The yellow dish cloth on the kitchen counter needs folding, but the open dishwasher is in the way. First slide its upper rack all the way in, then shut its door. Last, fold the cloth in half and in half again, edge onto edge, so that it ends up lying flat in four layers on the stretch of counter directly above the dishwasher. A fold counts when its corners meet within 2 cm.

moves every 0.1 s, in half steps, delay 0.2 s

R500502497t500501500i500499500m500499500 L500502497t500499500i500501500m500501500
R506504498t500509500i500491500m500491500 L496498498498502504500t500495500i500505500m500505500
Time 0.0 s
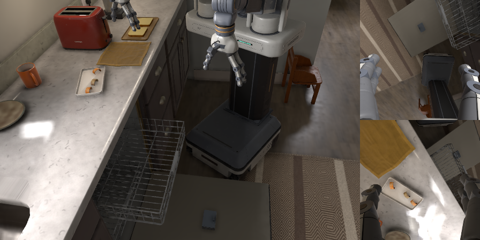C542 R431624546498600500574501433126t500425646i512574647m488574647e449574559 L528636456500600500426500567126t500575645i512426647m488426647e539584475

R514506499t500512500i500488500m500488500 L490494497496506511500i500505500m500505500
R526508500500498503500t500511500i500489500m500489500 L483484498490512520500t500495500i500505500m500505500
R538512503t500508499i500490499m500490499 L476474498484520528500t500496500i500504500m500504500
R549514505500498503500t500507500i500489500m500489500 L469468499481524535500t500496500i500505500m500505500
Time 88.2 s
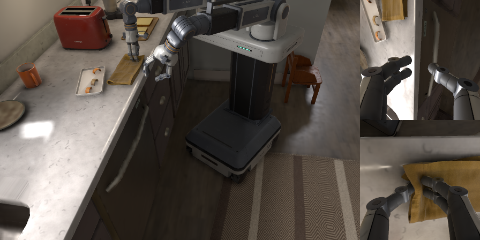C542 R430683573498599487484487402008t500485646i512509648m488511647e453625591 L463656490444582511581557484027t500522645i512479646m488479646e514612499

Rt500507499m500494499
Rt500503499i500498499m500498499
Rt500506497i500493498m500494497
Rt500510495i500490497m500490496
Rt500514493i500487495m500487495
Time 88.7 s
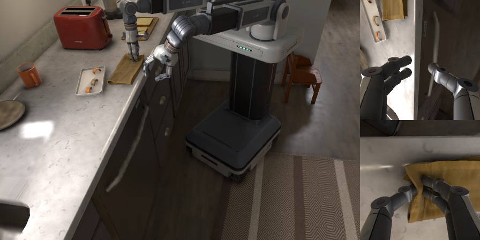C542 R430683573498599487484487402002t500490645i512509647m488509647e453625591 L462656490444582511581557484027t500522645i512479646m488479646e514612499

Rt500513494
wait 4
R499502496500500500500
R498494494497498500500
R498484491
R499472488496498501500
R498464481496496501500
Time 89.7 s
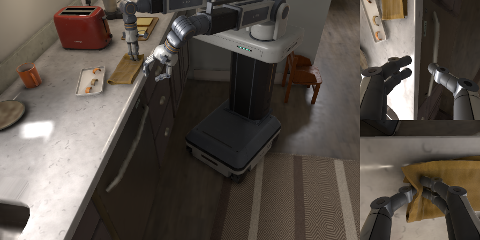C542 R429681573498599486485486402001t500490645i512508646m488508647e453624592 L462656490444582511581557484027t500522645i512479646m488479646e514612499

R496460478496498501500
R494462477
R497468480
R498480484500498500500
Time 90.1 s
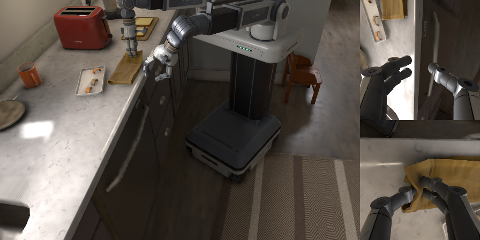C542 R429673569497598483486482402001t500490645i512507646m488508647e452617590 L462656490444582511581557484027t500522645i512479646m488479646e514612499

R497488490
hold
hold
R500502497
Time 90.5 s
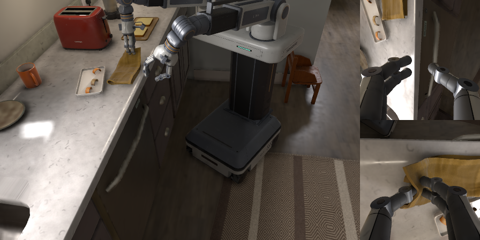C542 R428669567497598482487482402001t500490645i512507646m488508647e451614588 L462656490444582511581557484027t500522645i512479646m488479646e514612499

hold
R501500494
R497496487494500499500
R496492478488498501500
R490486465480494503500
R487482451472492504500
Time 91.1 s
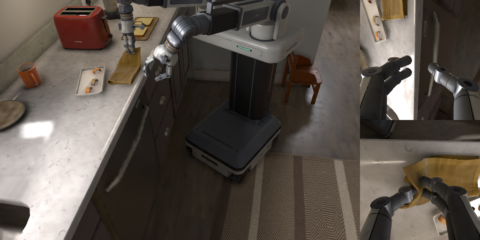C542 R428668565498598480487479403001t500490645i512507646m488508647e451614588 L462656490444582511581557484027t500522645i512479646m488479646e514612499

R486486443471492502500
R486496440473494501500
R485510438477496503500
R488520439481498502500
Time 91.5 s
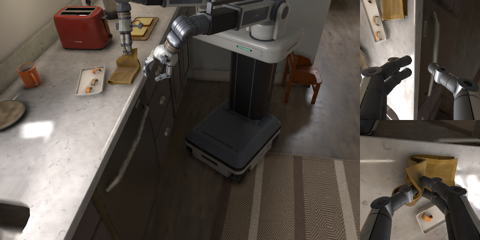C542 R425665555498592462493461408000t500491645i512508647m488509647e448614588 L462656490444582511581557484027t500522645i512479646m488479646e514612499

R488526443488500501500
R489532450493500501500
R491530459
R494528467
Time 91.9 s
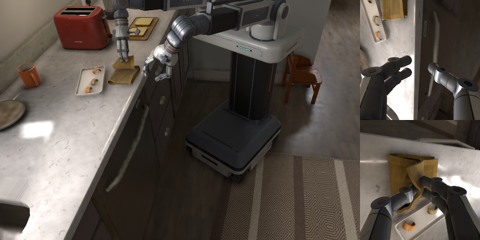C542 R422669542497587451495451413000t500491645i512508647m488509647e445620582 L462656490444582511581557484027t500522645i512479646m488479646e514612499

R497520477
R498514484
hold
R499504496
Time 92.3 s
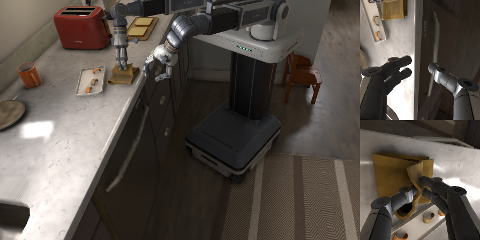C542 R421674536497587450495450414000t500491645i512508647m488509647e444624578 L462656490444582511581557484027t500522645i512479646m488479646e514612499

hold
hold
R502496503506500501500
R505490509514500499500
R506482518524500499500
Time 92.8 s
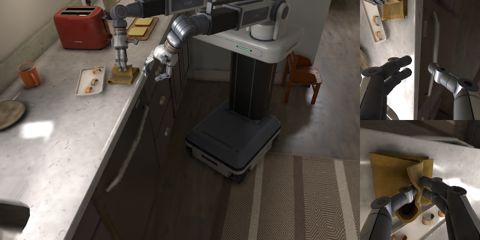C542 R421674536497587450495450413000t500491645i512508647m488509647e444623578 L462656490444582511581557484027t500522645i512479646m488479646e514612499

R508478527534500499500
R509476531542500498500
R509476531545500496500
R508482527548500496500
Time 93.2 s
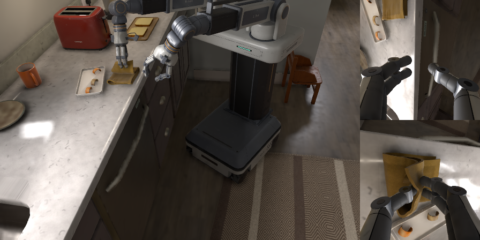C542 R422670542498595469494469405000t500491645i512507646m488508647e444615572 L462656490444582511581557484027t500522645i512479646m488479646e514612499

R506490518549500497500
R503496500548500496500
R498502481546500497500
R493512462539500498500
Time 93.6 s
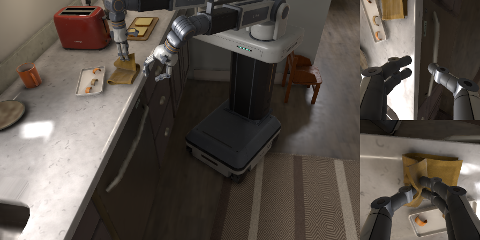C542 R424666548500600503494503400000t500490645i512507646m488508647e443611558 L462656490444582511581557484027t500522645i512479646m488479646e514612499

R491518453532500498500
R490524452522500498500
R491526456514500499500
R493526462510500500500
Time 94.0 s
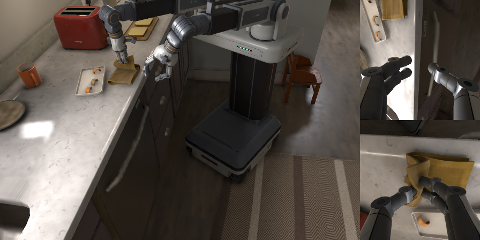C542 R423668541502596529494529405000t500490645i512506646m488507647e439615537 L462656490444582511581557484027t500522645i512479646m488479646e514612499

R495522468
R496516478503500500500
R496510485
R500506490
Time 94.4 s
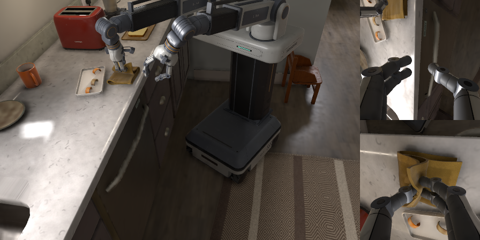C542 R421673534502594535494535407000t500490645i512506646m488507647e437620529 L462656490444582511581557484027t500522645i512479646m488479646e514612499

R501504494
hold
hold
R499504496
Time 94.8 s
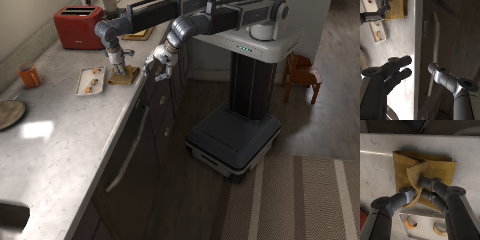C542 R421674533502594535494535407000t500490645i512506646m488507647e437620528 L462656490444582511581557484027t500522645i512479646m488479646e514612499

R498506491
R500508487
R500510484
R500510487
R498506491
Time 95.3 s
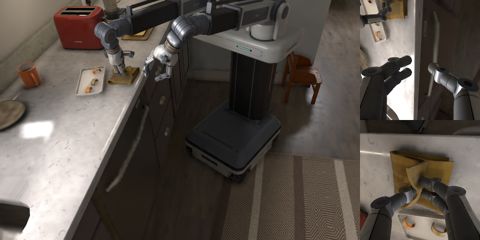C542 R421675531502594535494535407000t500490645i512506646m488507647e436621526 L462656490444582511581557484027t500522645i512479646m488479646e514612499

R498504494
hold
hold
hold
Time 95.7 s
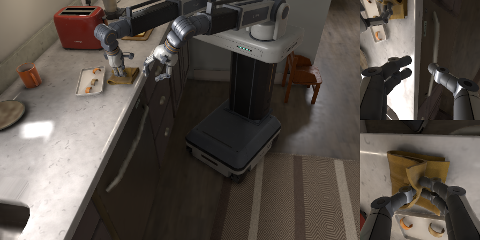C542 R421676530502594535494535407000t500490645i512506646m488507647e436622526 L462656490444582511581557484027t500522645i512479646m488479646e514612499

R502496503499498498500
R504490512497498500500
R506482523496498501500
R508476529493496501500
R511474537490496500500
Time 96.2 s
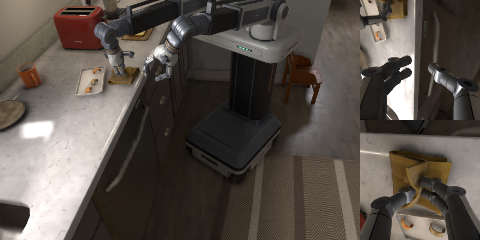C542 R421674532502594534495534406000t500490645i512506646m488507647e437619530 L462656490444582511581557484027t500522645i512479646m488479646e514612499

R512474541490494500500
R510478543487494500500
R511484537487494500500
R509492521494494499500
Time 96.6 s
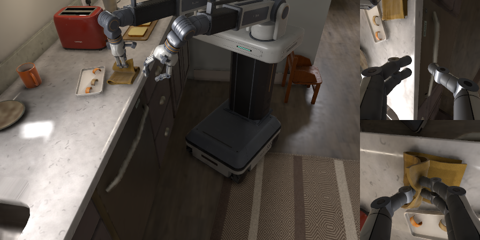C542 R423668541500596527499527404000t500490645i512506646m488507647e441613543 L462656490444582511581557484027t500522645i512479646m488479646e514612499

R504498502503494500500
R498508478510494500500
R496516462516496500500
R493522455516498500500
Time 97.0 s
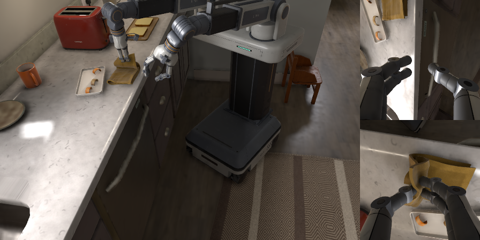C542 R425666545499597524503524403000t500490645i512506646m488507647e443613544 L462656490444582511581557484027t500522645i512479646m488479646e514612499

R494524457513500500500
R494526464508500501500
R495524468
R497518477503500500500
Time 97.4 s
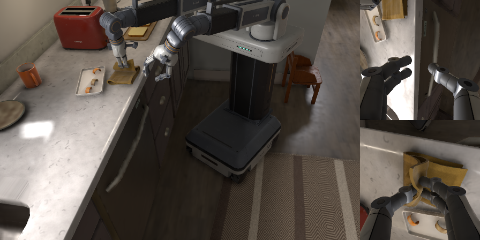C542 R423671536499594534504534406000t500490645i512506646m488507647e441618532 L462656490444582511581557484027t500522645i512479646m488479646e514612499

R498510484
R498506491
hold
R500502497
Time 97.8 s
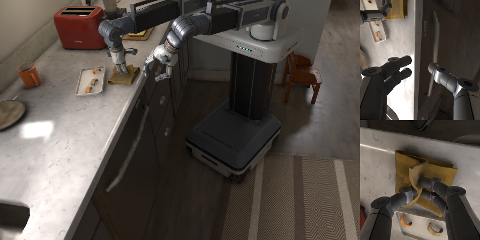C542 R423674532498593535504536407000t500490645i512506646m488507647e440620528 L462656490444582511581557484027t500522645i512479646m488479646e514612499

hold
Ri500492497m500491496
Rt500505496i500498498m500497497
Rt500493499i500510500m500509499
Rt500485500i500518500m500517500
Rt500483501i500519501m500518501
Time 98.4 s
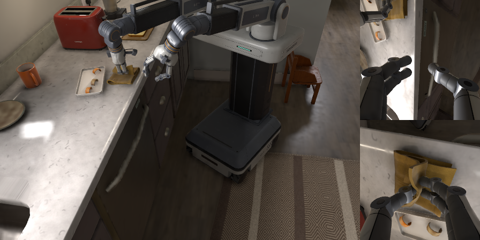C542 R423674532498594535504535407001t500489644i512508645m488508646e440620528 L462656490444582511581557484027t500522645i512479646m488479646e514612499

Rt500488501i500512501m500512501
Rt500495501
hold
hold
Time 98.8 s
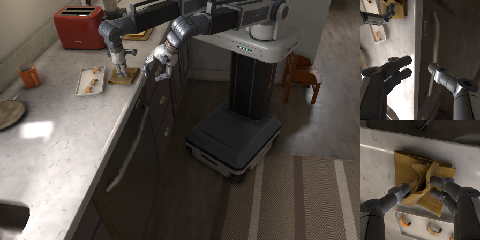C542 R423674532498594535504535407034t500474646i512525646m488525647e440620528 L462656490444582511581557484027t500522645i512479646m488479646e514612499

Rt500501500
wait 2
R502502499493500501500t500492500i500509500m500508500
R501502502482502499500t500490500i500510500m500510500
R501500507472504499500
R502502509464504500500
R502502509462504500500
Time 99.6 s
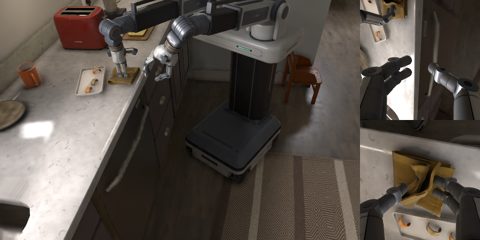C542 R423674533499596527503527404048t500467646i512532647m488532647e440618535 L462656490444582511581557484027t500522645i512479646m488479646e514612499

R501502507460506498500
R499504506460508501500
R497504502461508502500
R496504498466506501500
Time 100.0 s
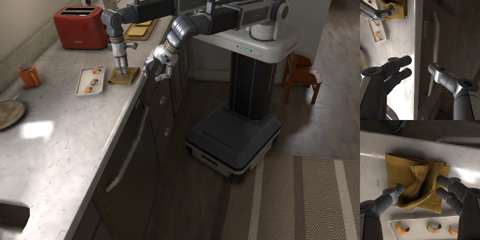C542 R423674534500600498499498400053t500464646i512535647m488535647e442617553 L462656490444582511581557484027t500522645i512479646m488479646e514612499

R495504491470506501500
R494504479482504499500
R493504468493502501500
R491504459
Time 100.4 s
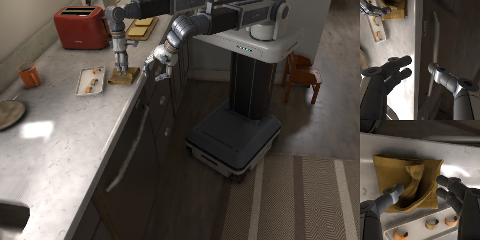C542 R422674533498597474494474404053t500464646i512535647m488535647e442619563 L462656490444582511581557484027t500522645i512479646m488479646e514612499

R491502459500500500500
R490502457
R491500456
R493496455
